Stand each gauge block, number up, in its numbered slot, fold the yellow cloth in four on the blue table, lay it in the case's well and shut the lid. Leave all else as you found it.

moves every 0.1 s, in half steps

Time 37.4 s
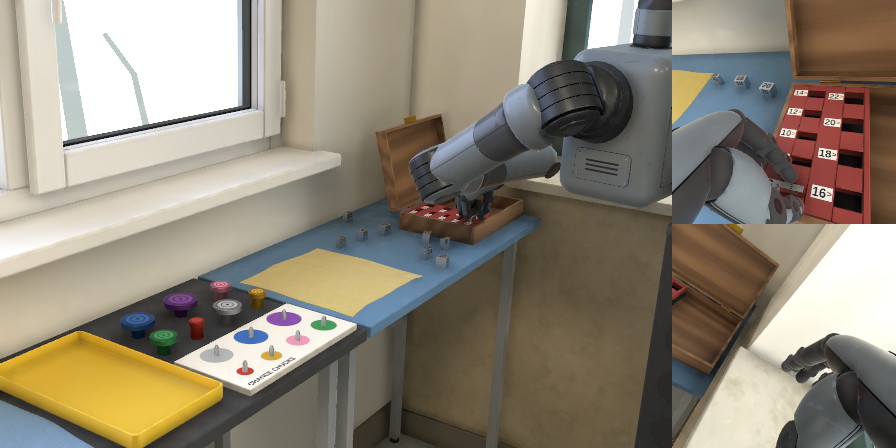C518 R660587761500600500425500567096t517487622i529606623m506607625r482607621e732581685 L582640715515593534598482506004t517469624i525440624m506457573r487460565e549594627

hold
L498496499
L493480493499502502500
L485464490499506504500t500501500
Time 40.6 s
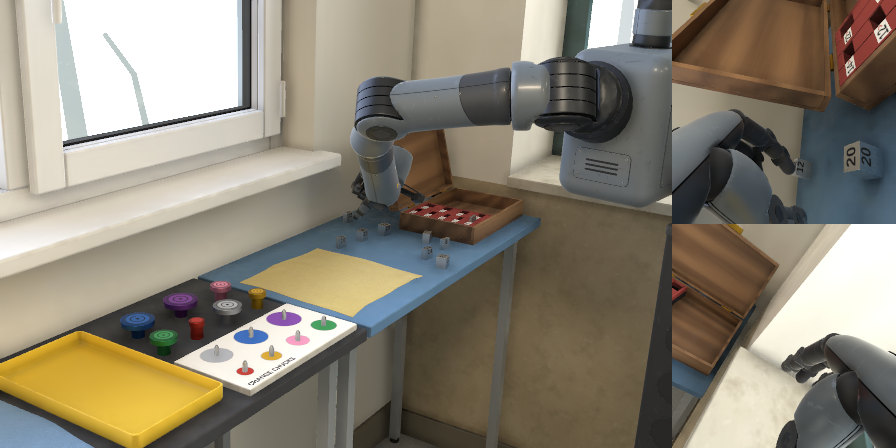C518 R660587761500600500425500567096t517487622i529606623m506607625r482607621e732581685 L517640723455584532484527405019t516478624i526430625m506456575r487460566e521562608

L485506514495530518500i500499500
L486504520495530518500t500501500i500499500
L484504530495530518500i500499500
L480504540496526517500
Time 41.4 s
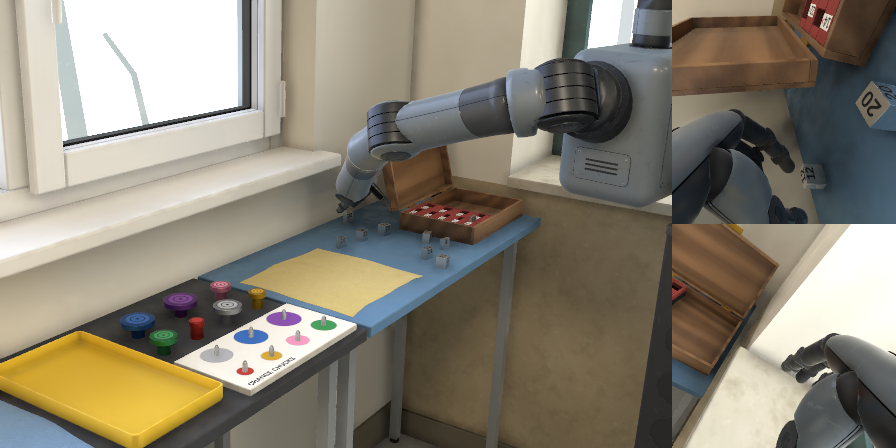C518 R660588761500600500425500567096t517487622i529606623m506607625r482607621e732581685 L511641736451577542452516414020t516479624i526428625m506456575r487460566e527573615

hold
hold
L502510511
L504520522
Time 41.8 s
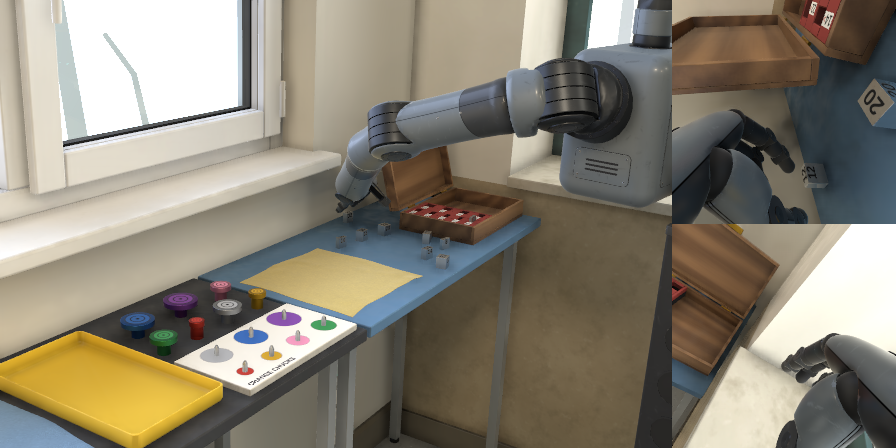C518 R660587761500600500425500567096t517487622i529606623m506607625r482607621e732581685 L511642737451577542452516414020t516479624i526428625m506456575r487460566e528574616

L506524526
L506524526t500499500
L506522519i500501500
L504514512
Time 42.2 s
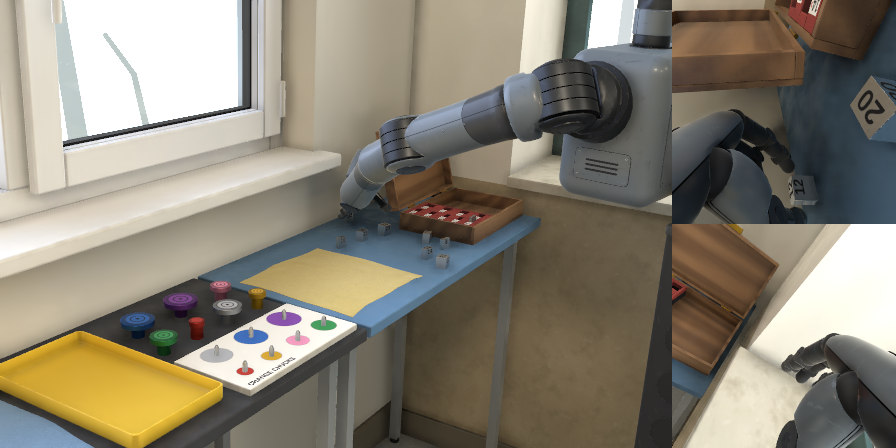C518 R660588761500600500425500567096t517487622i529606623m506607625r482607621e732581685 L512647742451577542451516414020t516478624i526428625m506456575r487460566e534581622

L501508506
hold
hold
Lt500497500i500502500
Lt500495500i499505500
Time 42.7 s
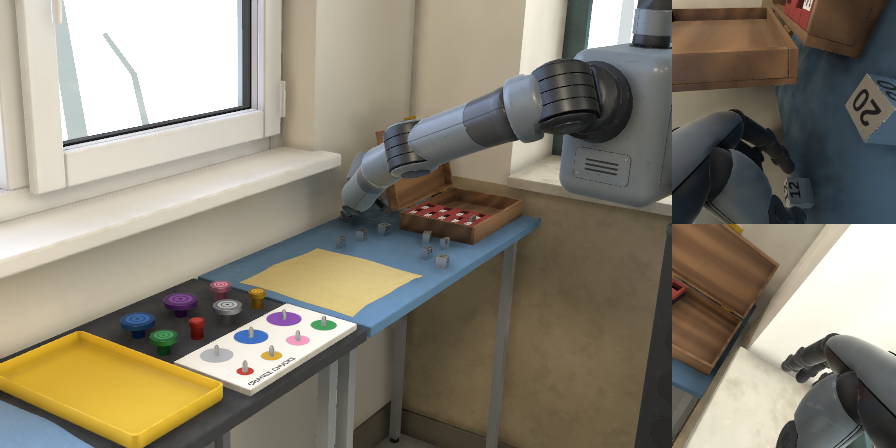C518 R660587761500600500425500567096t517487622i529606623m506607625r482607621e732581685 L512648743451577542452516414018t517477624i526430625m506456575r487460566e535582622

Lt500495500
Lt500495500i499505500
Lt500496500i499505500
Lt500496500i499505500
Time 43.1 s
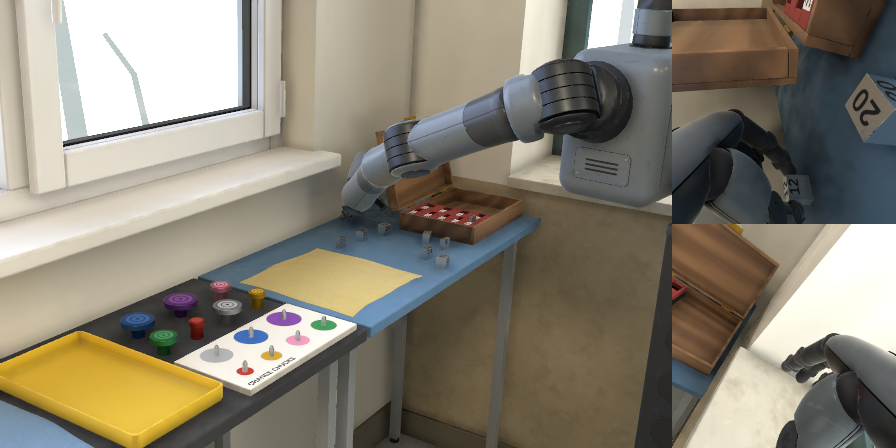C518 R660587761500600500425500567096t517487622i529606623m506607625r482607621e732581685 L512648743451577542452516414011t517473624i525435625m506456575r487460566e535582622

Lt501495499i500505499
Lt502486496i499514495m500500498r500500498
Lt503476491i498522490m500500497r500500497
Lt503475490i498524489m500500497
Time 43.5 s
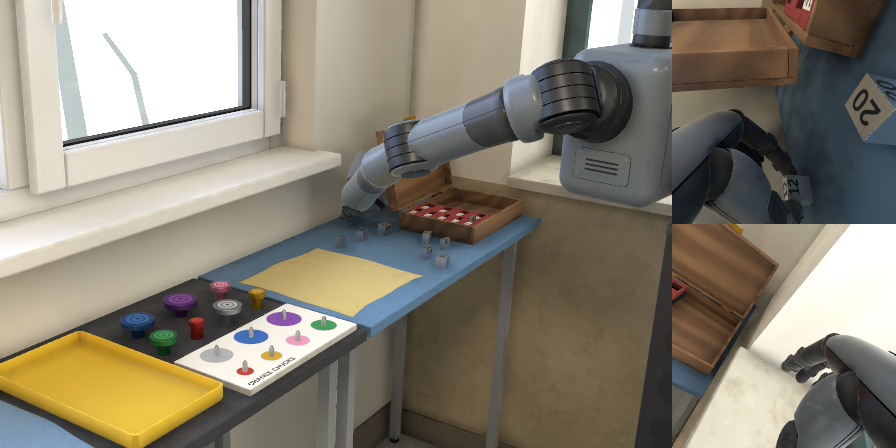C518 R660588761500600500425500567096t517487622i529606623m506607625r482607621e732581685 L512648743451577542452516414008t516471624i525437625m506456573r487460565e535582622

L500496500t504474490i498525489m500500497r500500497
L499486494t506475491m500500497r500500497
L497476486m500500497
L493470475t508475491m500500497r500500497
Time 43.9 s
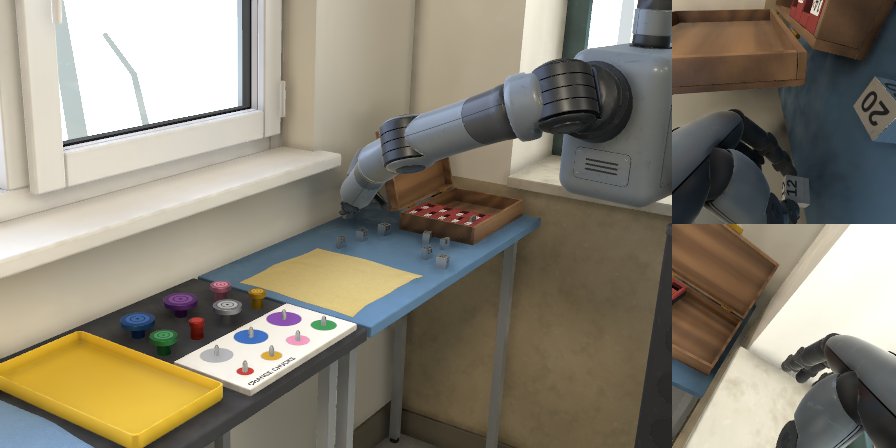C518 R660588761500600500425500567096t517487622i529606623m506607625r482607621e732581685 L512646742451577542452516414006t513470623i525438624m506456570r487460562e532579621

L493470464
L500476454m500500497r500499497
L508486447
L511494449t508475491m500500497r500499498
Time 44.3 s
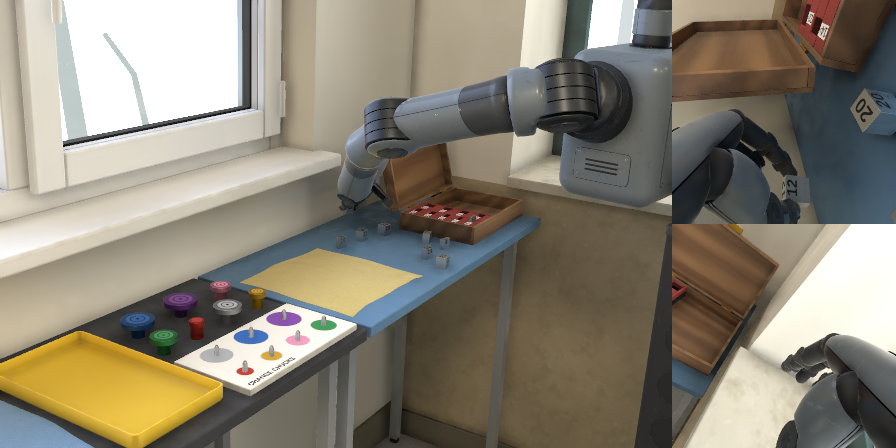C518 R660588761500600500425500567096t517487622i529606623m506607625r482607621e732581685 L512641732451576542452516414006t513470623i525437624m506456566r487459558e525570612

L510498461
L506500477
Lt508475491m500499499r500499499
hold
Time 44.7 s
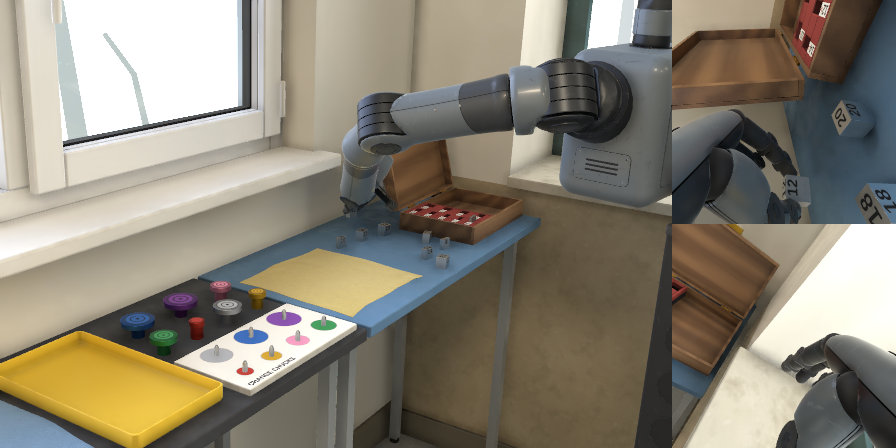C518 R660587761500600500425500567096t517487622i529606623m506607625r482607621e732581685 L514640726451576542452516414007t514470623i525437624m506456564r487458557e522568607

hold
L523496494
L549494485501498498500e493462503
L574492478501496496500e493448510
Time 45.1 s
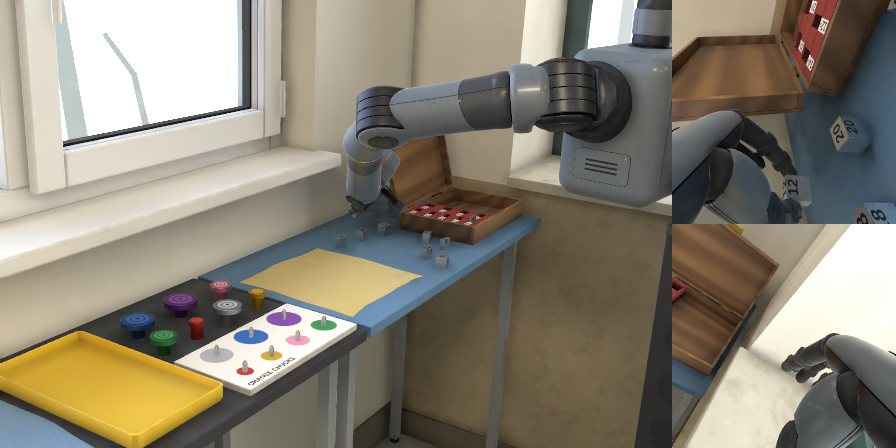C518 R660587761500600500425500567096t517487622i529606623m506607625r482607621e732581685 L519640725451577542452517414007t515470623i525437625m506455563r486457556e521564607

L591490473502494494500e496448509
L600488474500494493500e500456517
L602484483500492493500e506464526
L598480507502490489500e515476542
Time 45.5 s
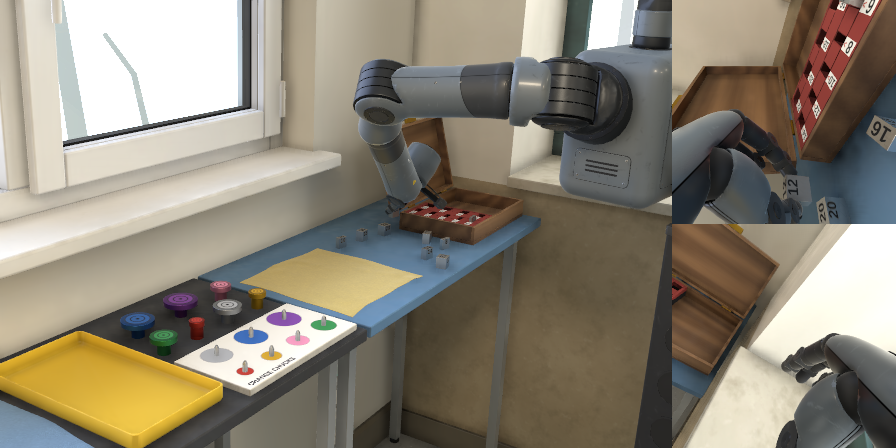C518 R660588761500600500425500567096t517487622i529606623m506607625r482607621e732581686 L537638720453579541456519412007t515470623i525437625m506455563r486457556e521555611

L589474533502488487500e525482559
L587478543501486484500e530492559
L580484543503488485500e532504559
L548508529503492492500
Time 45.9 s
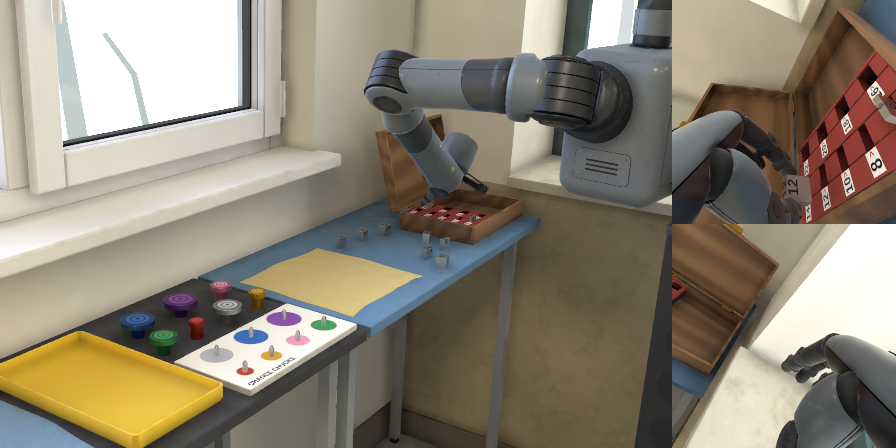C518 R660588761500600500425500567096t517487622i529606623m506607625r482607621e732581685 L559633728459583537469525408007t515470623i525437625m506455563r486457556e527553623

L513524516
L498522506
L497508501501500498500
L500500500t508474491
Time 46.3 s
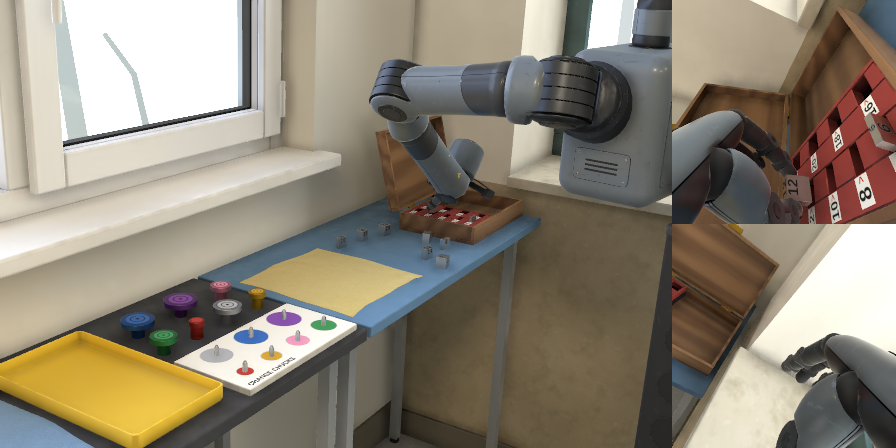C518 R660587761500600500425500567096t517487622i529606623m506607625r482607621e732581685 L561637730459583537471526408007t515470623i525437625m506455563r486457556e529557626

hold
hold
hold
L502500501499498504500
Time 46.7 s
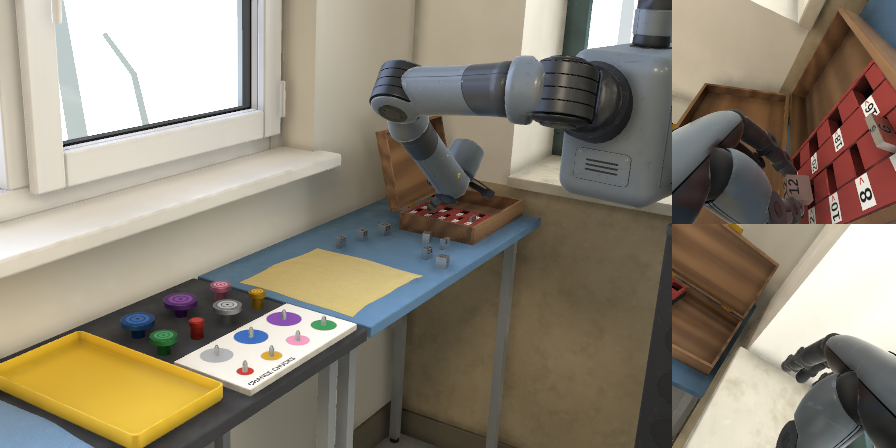C518 R660588761500600500425500567096t517487622i529606623m506607625r482607621e732581685 L561637730459583537471527408008t517470623i525437625m506455563r486457556e529557626

L503502507499496509500
L503504507499496509500
L501506503
L498506499499500502500
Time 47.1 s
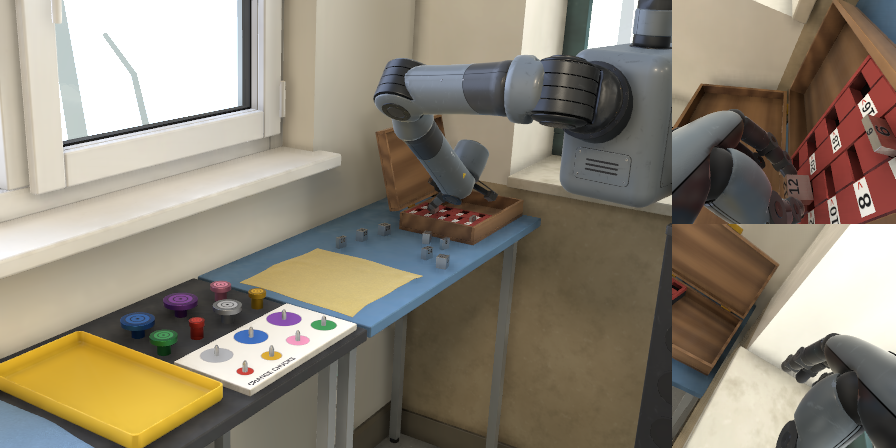C518 R660588761500600500425500567096t517487622i529606623m506607625r482607621e732581685 L561638732454581536471524407008t517470623i525437625m506455563r486457556e531557628

L495504497
L497506498499500504500
L501508498502500511500
L506508499503500514500
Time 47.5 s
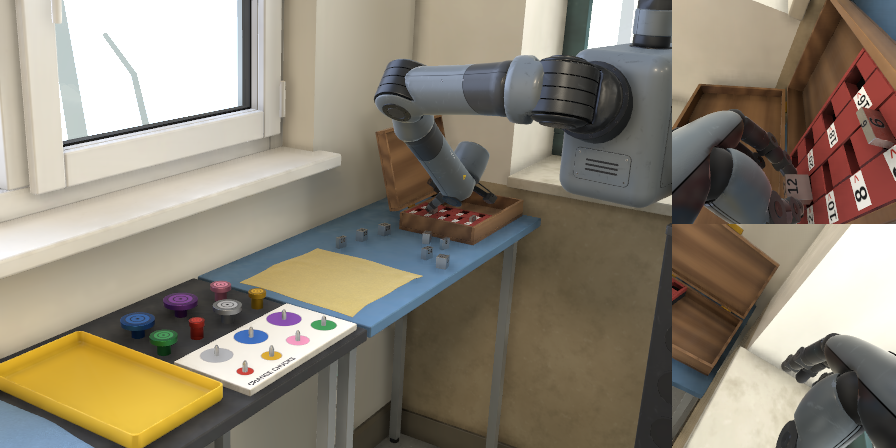C518 R660587761500600500425500567096t517487622i529606623m506607625r482607621e732581685 L560638731452580536471524407007t517470623i525437625m506455563r486457556e532558629

L508510498503500514500
L506510499500500510500
L503510499499500504500
hold
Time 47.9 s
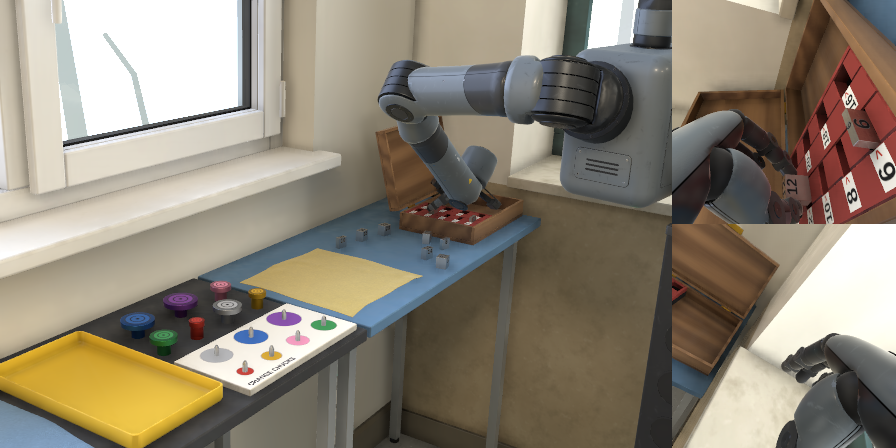C518 R660587761500600500425499567096t517487622i529606623m506607625r482607621e732581685 L561638731445575537469522408007t515470623i525437625m506455563r486457556e533558631

hold
L498502499499502497500e498494499
L497494501501502496500
L494490501502504489500
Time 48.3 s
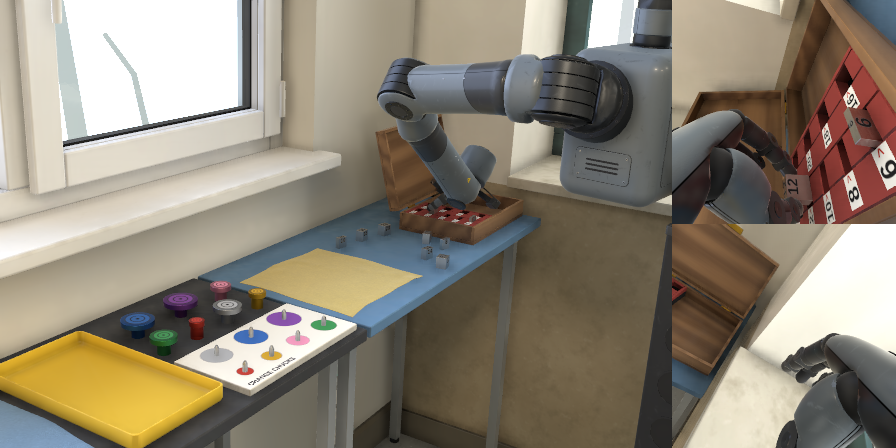C518 R660588761500600500425500567096t517487622i529606623m506607625r482607621e732581685 L561638731446575537468523408007t516470623i525437625m506455563r486457556e533557631

L494488498504504488500
L495490497503502492500
hold
hold
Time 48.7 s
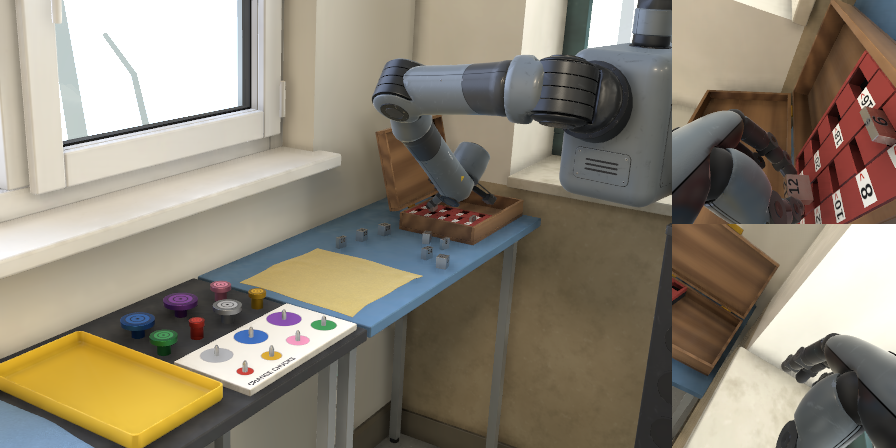C518 R660587761500600500425500567096t517487622i529606623m506607625r482607621e732581685 L561636731451578540468526409008t517470623i525437625m506455563r486457556e531557628

hold
L500502500497502501500
L502504501492502497500
L502504501492502497500
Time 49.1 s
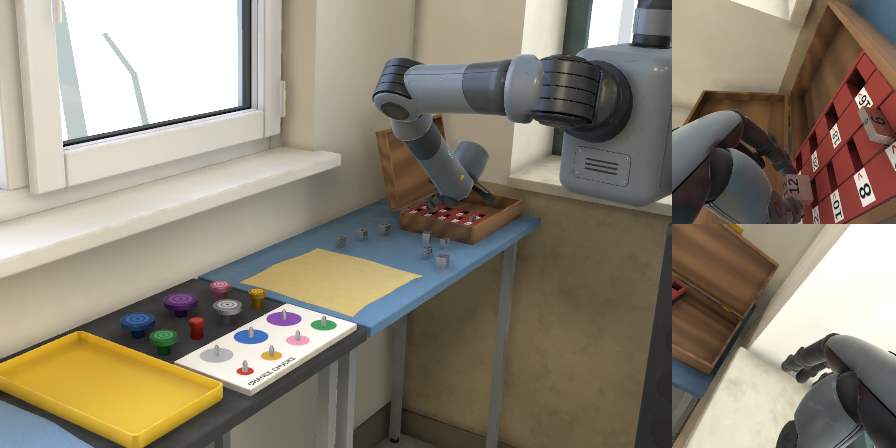C518 R660587761500600500425500567096t517487622i529606623m506607625r482607621e732581685 L561637731452579538467524409008t517470623i525437625m506455563r486457556e531557628

L500506500
L498506499497500501500
L496504499
L497504498501500506500
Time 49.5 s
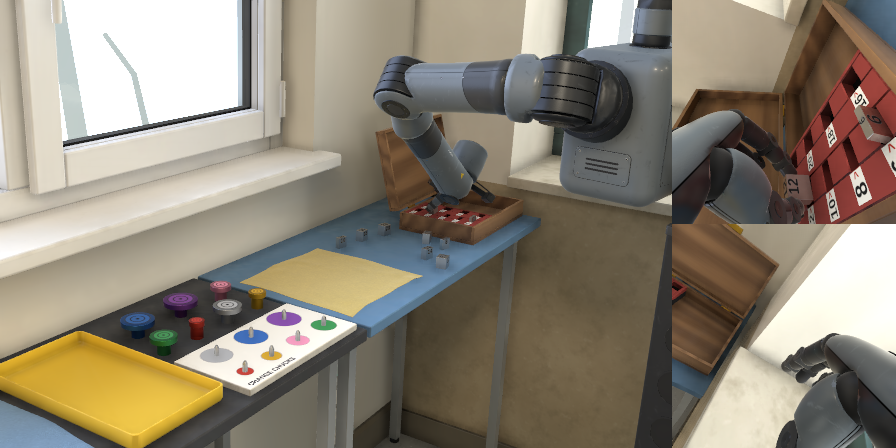C518 R660587761500600500425500567096t517487622i529606623m506607625r482607621e732581685 L560638731453580536467522408008t517470623i525437625m506455563r486457556e531556629

L501506498502500511500
L507506500503500514500
L507506500503500514500
L506504499502500511500e511496515
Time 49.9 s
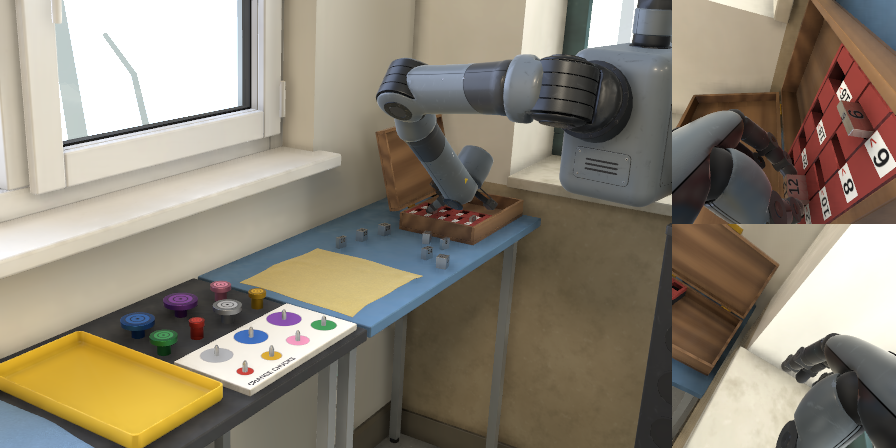C518 R660587761500600500425500567096t517487622i529606623m506607625r482607621e732581685 L561639731446576537465520409008t517470623i525437625m506455563r486457556e533558631

L503500499
hold
hold
hold
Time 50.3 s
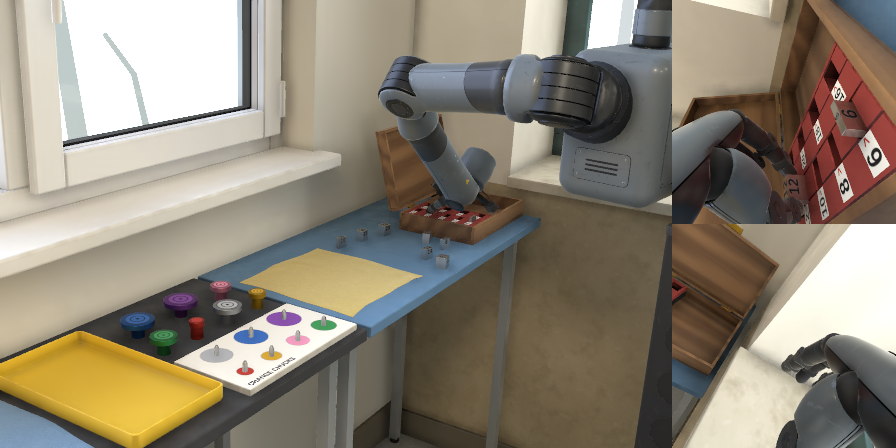C518 R660587761500600500425500567096t517487622i529606623m506607625r482607621e732581685 L561639731443573538464520409008t517470623i525437625m506455563r486457556e534557632

Rr501492501
Rr503463497
Rr505438472
Rr504447451
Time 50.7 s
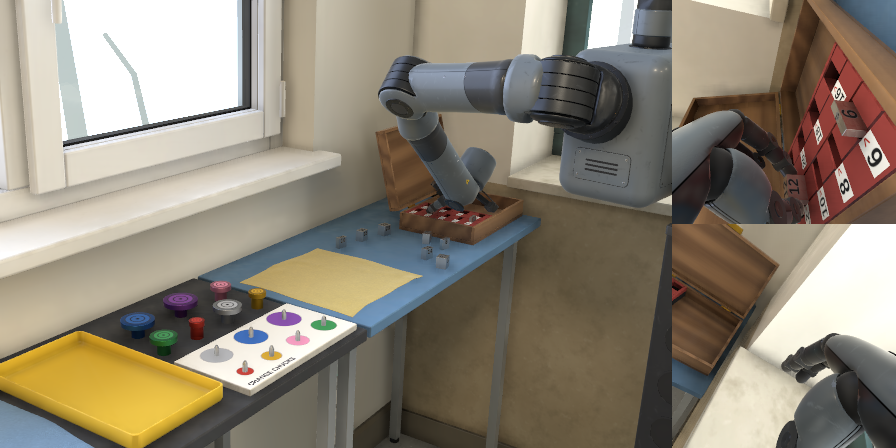C518 R660587761500600500425500567096t517487622i529606623m506607625r487553606e732581685 L561639731443573538464520409008t517470623i525437625m506455563r486457556e534557632

Rr501473456
Rr500494476
hold
Rr500500495
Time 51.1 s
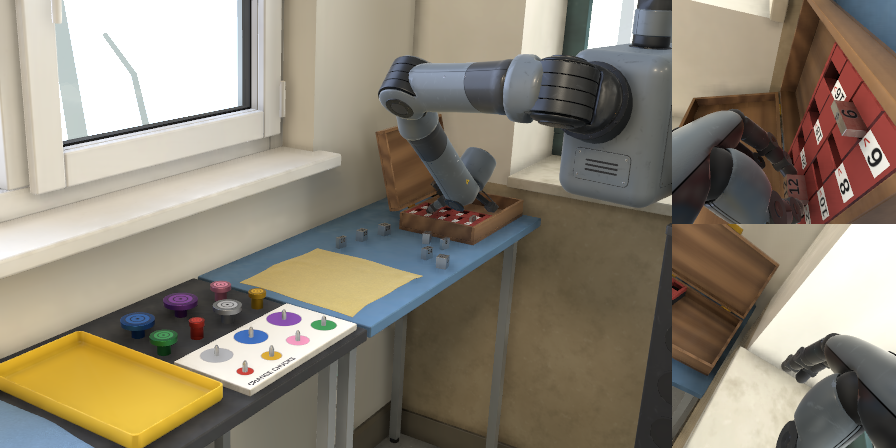C518 R660587761500600500425500567096t517487622i529606623m506607625r487539571e732581685 L561639731443573538464520409008t517470623i525437625m506455563r486457556e534557632

R491502496500498500500t500502501i500499500m500499500r500501496 L500500500t503487496i499513495
R471508490500496500500t500507502i500497501m500496500r500500496 Lt501500500i500501500
R448514484500492500500t500504501i500497501m500496500r500500499 Lt500501500i500499500
R427520479500490500500t500511502i499493502m500492500r500500498 Lt500501500i500498500
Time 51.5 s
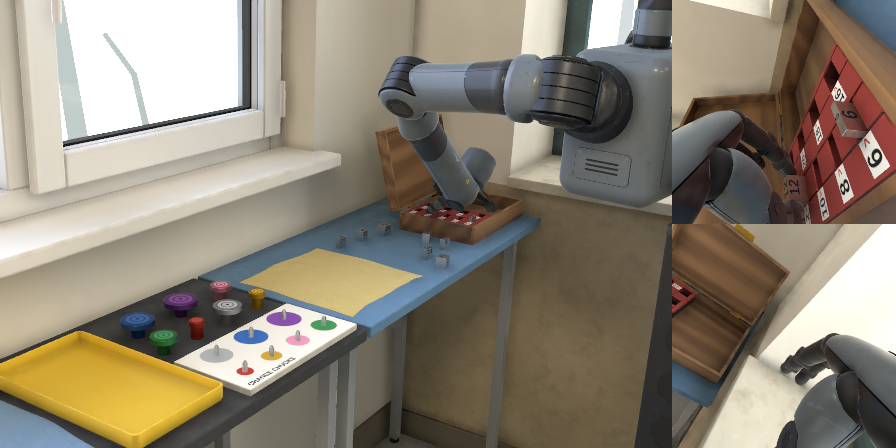C518 R654589759500600500423500564095t517492623i529604624m506604625r487540567e731581687 L561639731443573538464520409011t516473624i525436625m506455563r486457556e534557632

R416524474500488500500t500502500i500496500m500498500r500501500 Lt500501500i500498500
R412524473502486501500t500503500i500498500m500499500 Lt500502500i500498500
R413524471502486501500t500510501i500496500m500496500r500500499 L506488495t500505500i500496500m500501504r500501504
R413524471499488502500t500501500i500497500m500496500r500500501e481472548 L516472487m500502507r500501505
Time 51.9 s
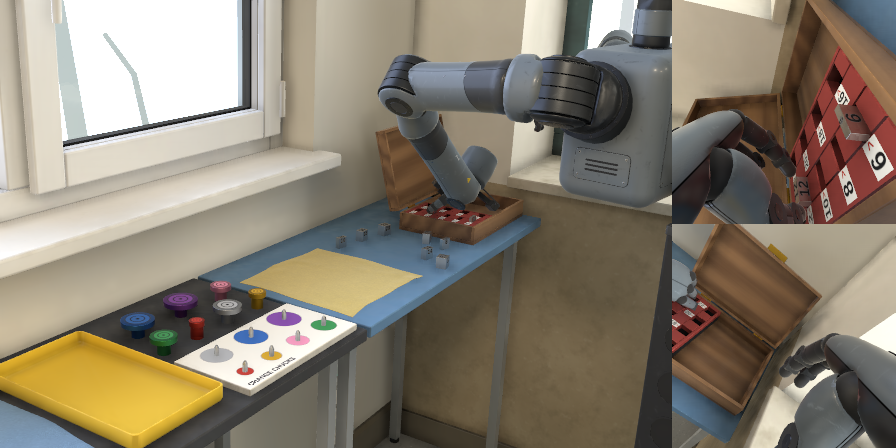C518 R633596752500600500417500555080t517501624i528597625m506598625r487540566e728578696 L562637730444573538464520409016t516476624i525432625m506456565r487458558e534556632

R413524471499488502500t500509501i500495501m500495500r500500499 L507464468501494496500t500502500m500502507r500500506
R413524471502486501500t500498499i500500499m500498500r500500501 L478466444499482487500m500500506r500501506
R411524470502486501500t500501499i500497499m500495500 L453474427498474482500m500499505e458478442
R408522471501486503500t500500499m500495500 L439486419499470480500r500501503e457484432
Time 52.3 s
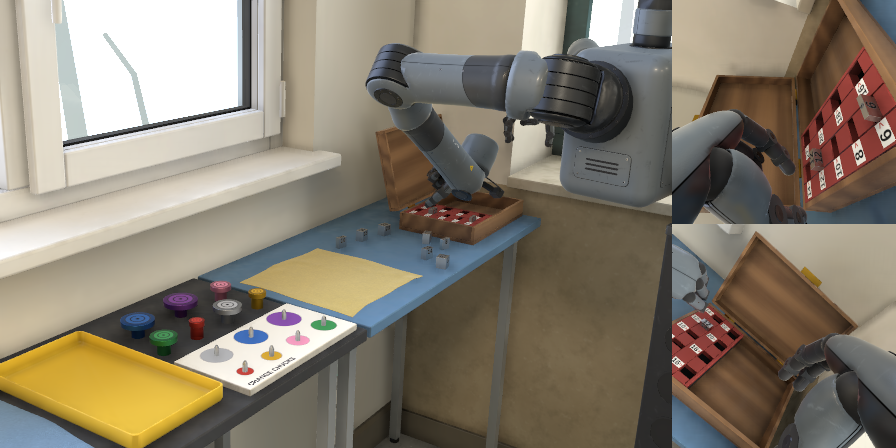C518 R616600746501600500412501548076t517502624i528594625m506595625r487540566e722569708 L558631719446578531477522405017t516477624i526430625m506456573r487459565e527551623

R408524471501486503500t500503500i499495500m500495500 L432494419500470478500r500501502e460486424
R413524471499486502500t500502500i500498500m500499500 L431496421499470477500m500500501e465484420
R416524471499488502500t500512500i499492501m500494500r500500498e438492554 L432496419499470477500t500501500i500499500r500500501e473486416
R416526466501492503500t500501500i500497500m500498500r500499500e432538546 L432496419498470479500e478488412
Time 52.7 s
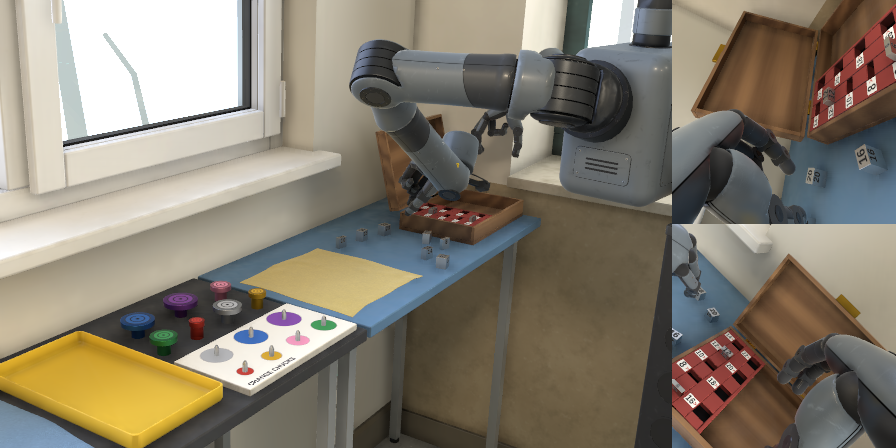C518 R597606740501600500408501539067t517506624i527589625m506590625r487540566e710562722 L544630701454587520503524403017t516477624i526430625m506456575r487460567e519547605

R420530457501496503500t500503500i500495500m500495500r500500501 L431494421498470479500e482482410
R425532446t500502500i500496500m500495500r500500501 L431494421500468478500e489482410
R435534436499506502500t500503500i500495500 L432496419500468478500e496484410
R443536427499514502500t500503500i500495500m500495500 L432494419498470479500e502476409
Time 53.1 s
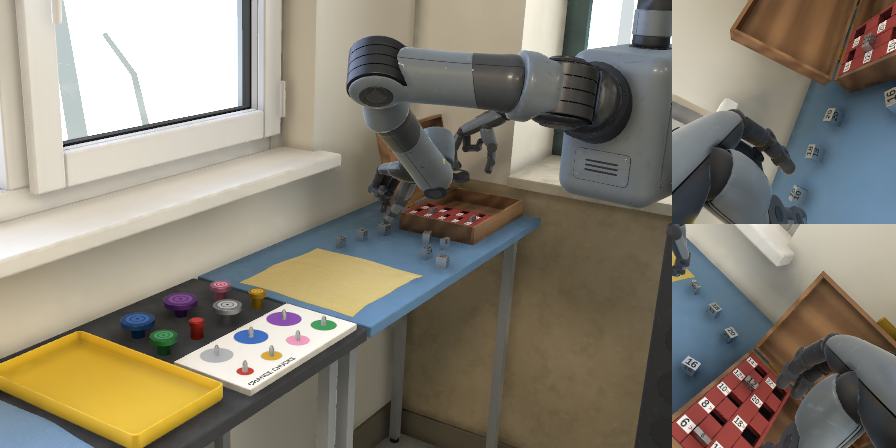C518 R580614727501600499409501541055t517511624i527582625m506583625r487540567e694576728 L527629681467594509532520407018t516478624i526429625m506456575r487460567e517544585

R450540422501516503500t500503500i500495500m500495500 L432494419498470479500e510478412
R455542418502518501500t500503500i500495500m500495500 L432496419499470477500e516476414
R455542418500520500500t500508500i500495500m500495500 L432496419499470477500e521474420
R453542417500520500500t500504500i500495500m500495500 L431494421499470480500
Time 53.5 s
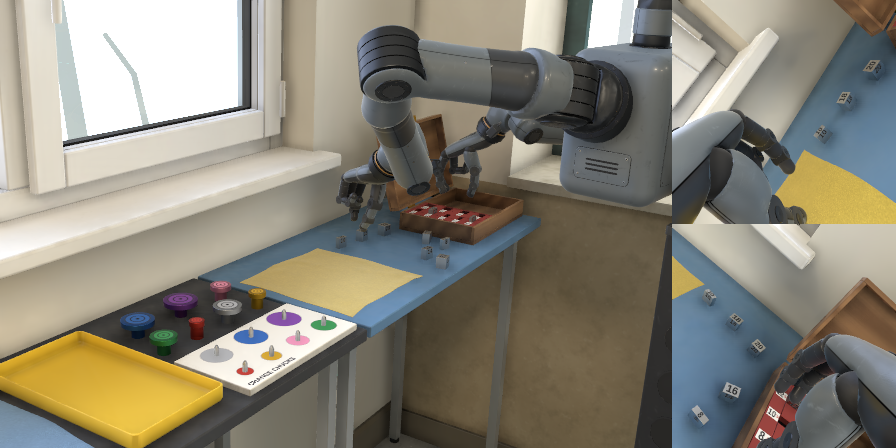C518 R569624709500600500416500554044t517516624i526576625m506577625r487540567e677591726 L513628662483598503555512418018t516478624i526429625m506456575r487460567e520538565

R456542416500520500500t500504500i500495500m500495500 L432496422499472480500
R456540419500520500500t500504500i500495500m500495500 L434496420498472479500
R461534429500516500500t500504500i500495500m500495500 L441494430498474482500
R471526446502512501500t500505500 L454496447500480486500
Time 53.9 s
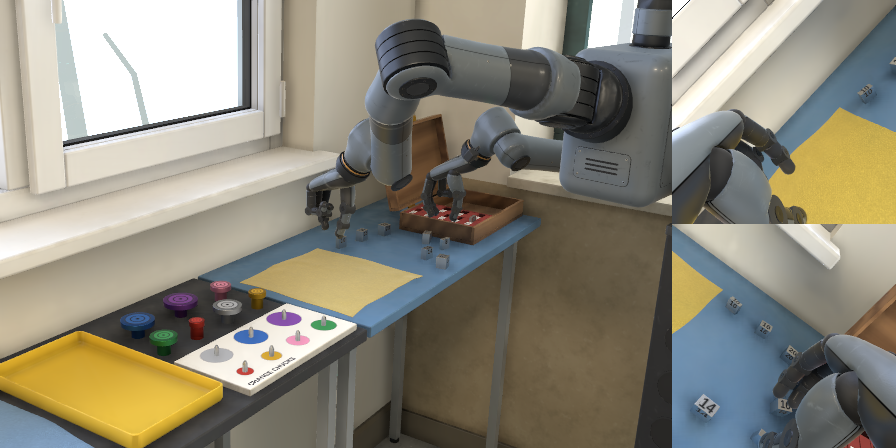C518 R560632693500600500424500565033t517521624i526570625m506570625r487540567e660603718 L500628646497600501572502430018t516478624i526429625m506456575r487460567e527535551

R486516468500508500500t500505499i500497499m500498499 L471498468500488490500
R494506488t500511498i500494499m500495499r500500497 L489498488
R498502499t500502500i500501500m500499500r500501500 L498498499499498502500
Rt500502500i500499500m500499500r500501500 L502500501
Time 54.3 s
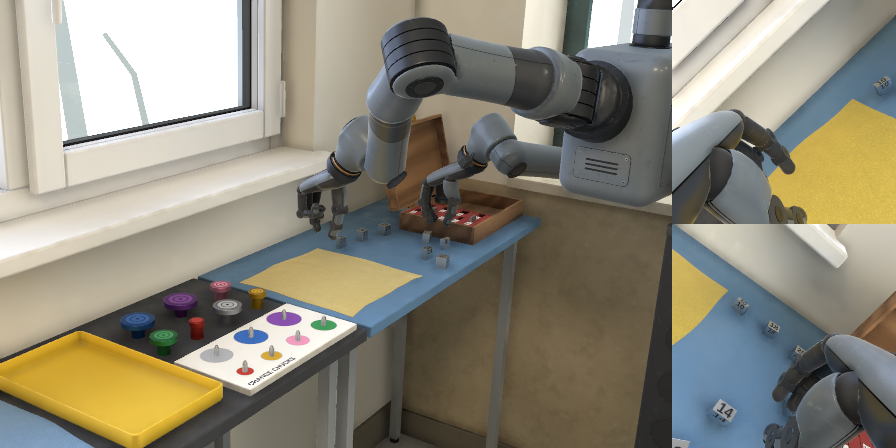C518 R559634690500600500426500567023t517527623i525567624m506567624r487541566e656605715 L497627643500600500574501433018t516478624i526429625m506456575r487460567e528534549

Rt500496501i500503501m500502501r500500501
hold
R500494500 L500496500e499490504
R502482501e501480503 L500482500e501478503
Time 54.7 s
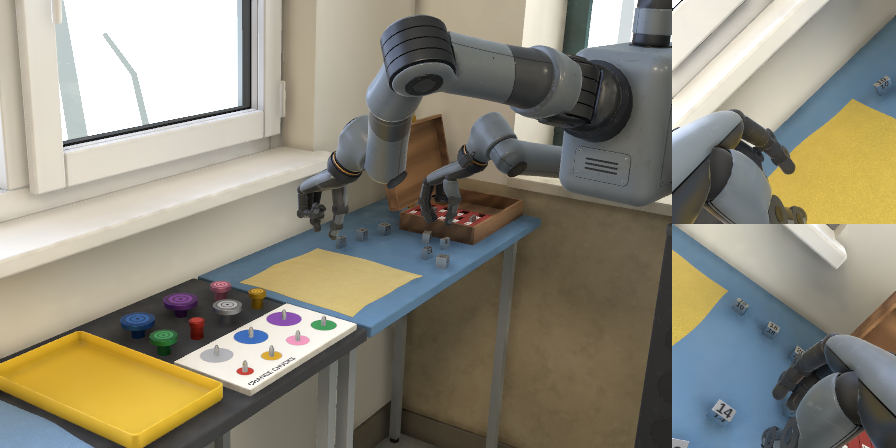C518 R559633690500600500426500567028t517525624i525569625m506569625r487540566e656605715 L497627643499600500574501433018t516478624i526429625m506456575r487460567e528533549

R502466501e501464503 L500464500e500466500
R501456498e499456502 L501456498e501458498
R501454498e500458500 L501454498e500456500
R500460500e501460498 L500462500e499458502
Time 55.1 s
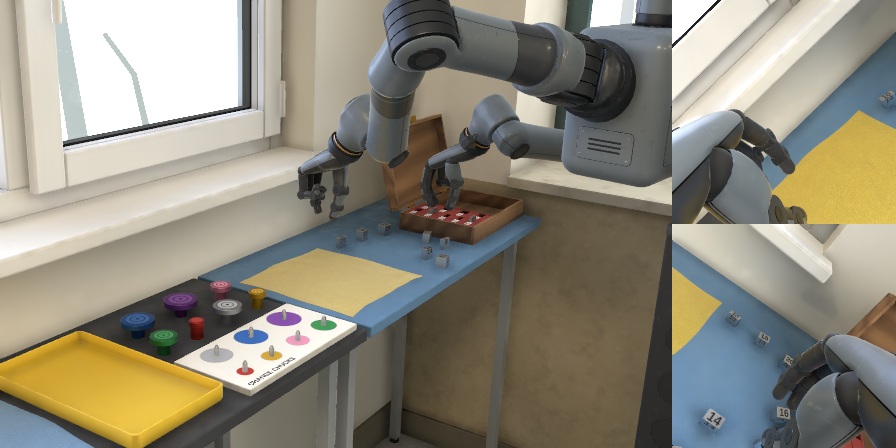C518 R559623690500600500426500567028t517525624i525569625m506569625r487540566e656596716 L497617643499600500574501433018t516478624i526429625m506456575r487460567e529525549

R500476500e503470499 L499476502e498472503
R500492500
hold
hold
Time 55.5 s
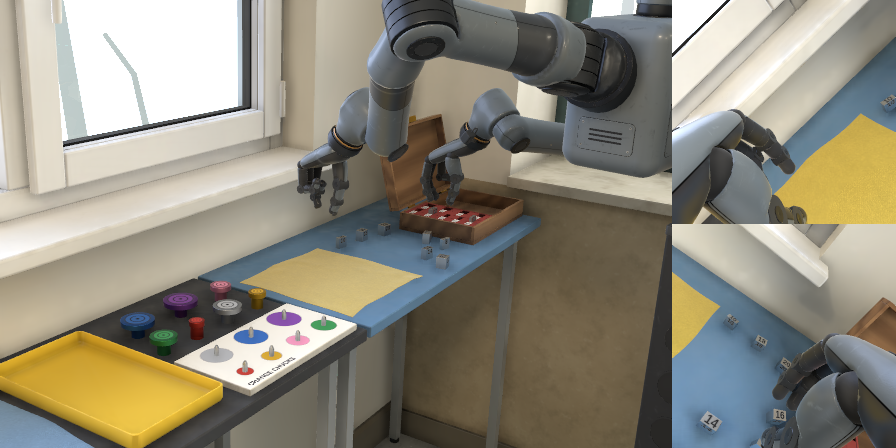C518 R559621690500600500426500567028t517525624i525569625m506569625r487540566e656593715 L497615643499600500574500433018t516478624i526429625m506456575r487460567e528521549

hold
L503498499
R498504499
R494518491
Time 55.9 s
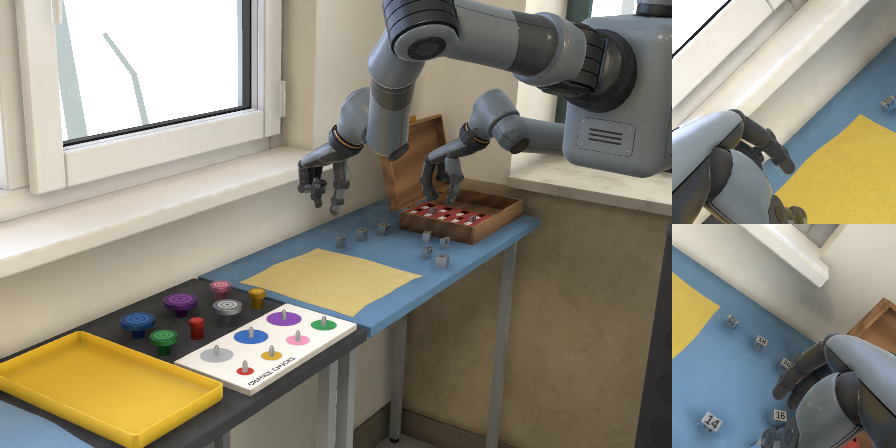C518 R559622690500600500426500567028t517525624i525569625m506569625r487540566e656593715 L498615643499600500574501433018t516478624i526429625m506456575r487460567e528521549

R489534480
R484552474502500501500
R482558470
R485548475
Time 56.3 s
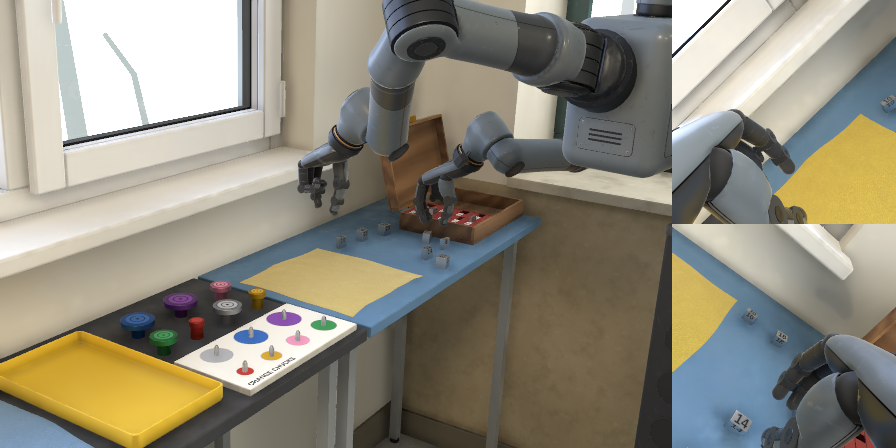C518 R556632685500600500426500567028t517525624i525569625m506569625r487540566e654596711 L497615643499600500574501433018t516478624i526429625m506456575r487460567e528521549

R491530484
hold
hold
R500500500
hold
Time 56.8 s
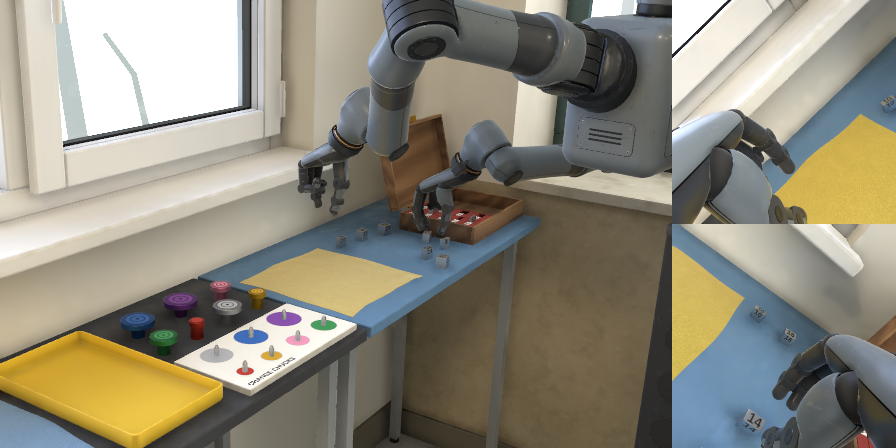C518 R554636683500600500426500567028t517525624i525569625m506569625r487540566e653597709 L497615643499600500574501433018t516478624i526429625m506456575r487460567e528521549

R498504499
R497516498501502503500
R493530495t500501500i500499500m500499500e496504495
R491542496503502502500e495504494
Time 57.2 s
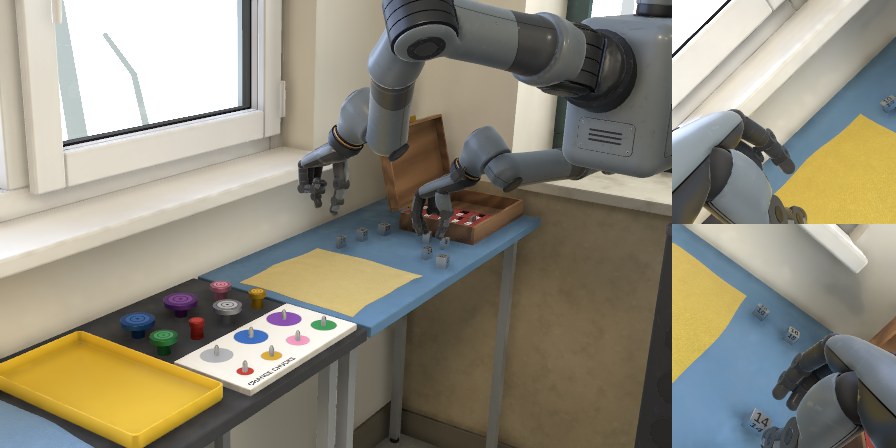C518 R554639683499600501426499568028t517525624i525569625m506569625r487540566e652598709 L497615643499600500574501433018t516478624i526429625m506456575r487460567e528521549

R491544496503502502500t500502500i500498500e495506489
R495536497t500507499i500496499m500497499
R498524499t500501500i500498500m500499500
Rt499500500m500499500
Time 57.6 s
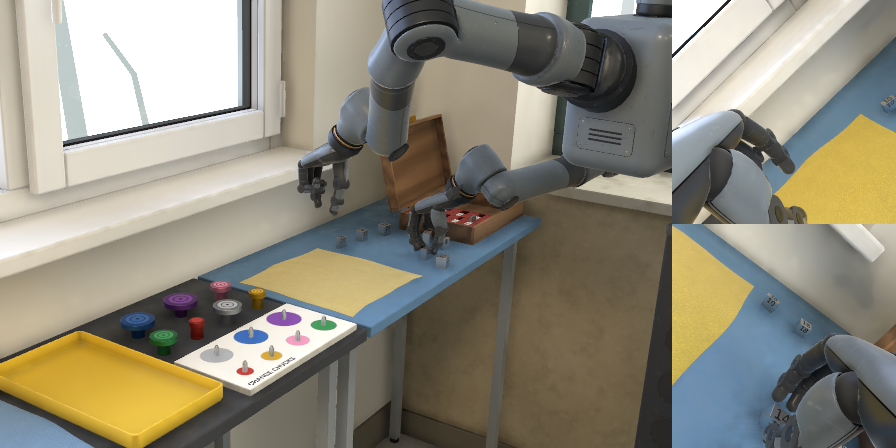C518 R552647682498600502427497568020t517529623i525565624m506566624r487540566e652599707 L497615643499600500574501433018t516478624i526429625m506456575r487460567e528521549

Ri500501500
Rt500501500i500498500m500498500
R500500500t500505500i499494500m500495500
Ri500495500m500495500
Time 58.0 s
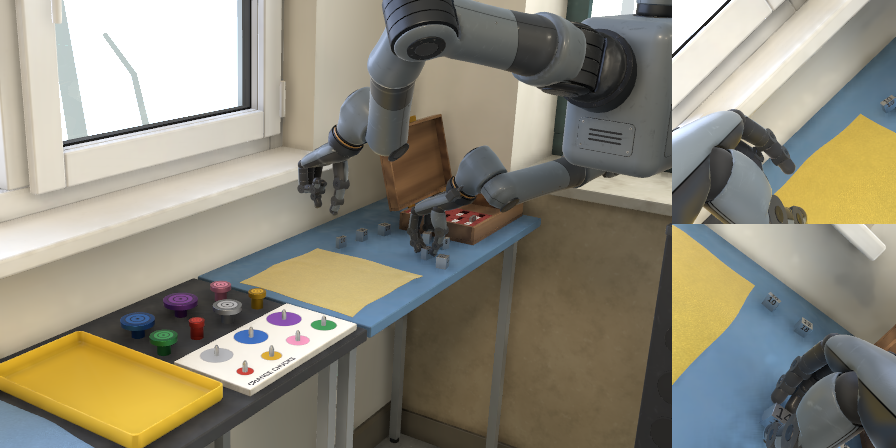C518 R552647682498600502427497568019t517529624i525564625m506564625r487540566e652599707 L497615643499600500574501433018t516478624i526429625m506456575r487460567e528521549

Rt500505500i499494500m500495500
Rt500504500i499494500m500495500
Rt500499500i500499500m500495500
Rt501507498i500496498m500497498
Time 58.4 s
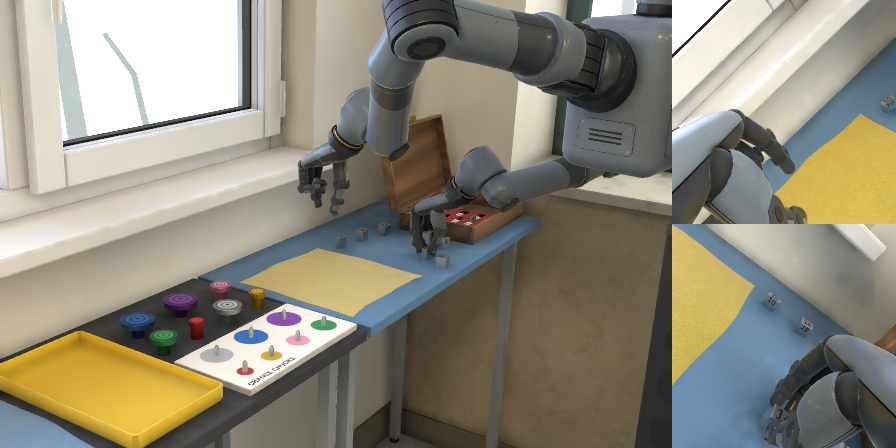C518 R552647682498600502427497568012t516531624i525559625m506559625r487540566e652599707 L497615643499600500574501433018t516478624i526429625m506456575r487460567e528521549

Rt502518494i499492496m500494496r500500497
Rt503527489i499487495m500491494
R502482501m500490495r500500497
R505458503i499487495m500489495r500500497
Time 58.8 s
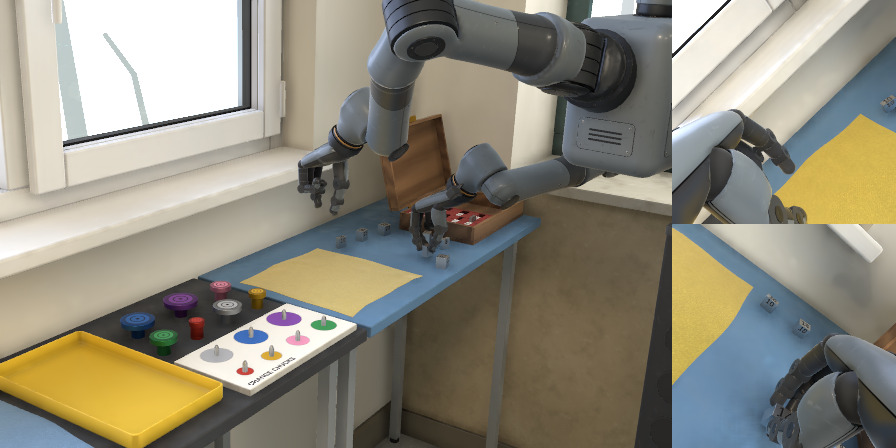C518 R552645682498600502427497568008t516534623i525559625m506559624r487540563e652599707 L497615643499600500574501433018t516478624i526429625m506456575r487460567e528521549

R507446525499498502500t503524491i499486495
R512446552497496501500r500500497
R509460579497494498500r500500497e529466547
R502482599495492497500e530460548
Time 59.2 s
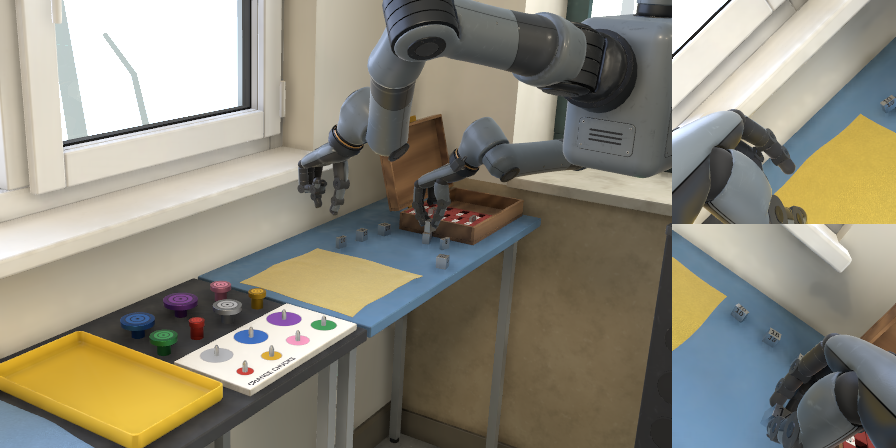C518 R554635695498600500424499566008t516534623i525559625m506559624r487540559e656594714 L498615643499600500574501433018t516478624i526429625m506456575r487460567e528521549

R501486605495490497500r500501498e533460544
R503478604494490498500e532458542
R502476606496492499500e527456538
R499480607496492499500r500501499
